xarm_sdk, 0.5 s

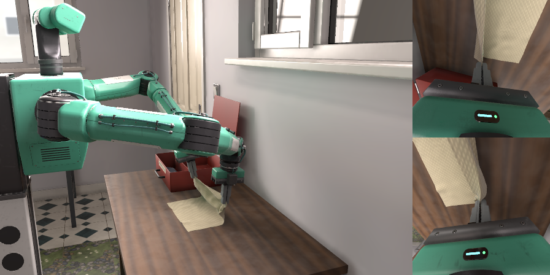R 604 -164 82, -11 4 -99, 99 4 -11, 3. L 558 69 110, 18 -5 -98, -98 0 -18, 2. Base. Camera 130 -1332 618, 32 92 -23, 94 -33 -2
right.set_servo_cartesian([604.4, -163.6, 81.7, -174.0, -2.4, 91.9])
right.set_gripper_position(20)
left.set_servo_cartesian([558.2, 69.0, 110.3, -169.8, -2.7, -90.2])
left.set_gripper_position(14)
base.move(0.0, 0.0, 0.0)

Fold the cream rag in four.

right.set_servo_cartesian([604.9, -164.3, 81.3, -173.9, -2.4, 91.9])
right.set_gripper_position(0)
left.set_servo_cartesian([558.1, 69.1, 110.1, -169.8, -2.6, -90.2])
left.set_gripper_position(1)
base.move(-0.1, 0.2, 0.0)
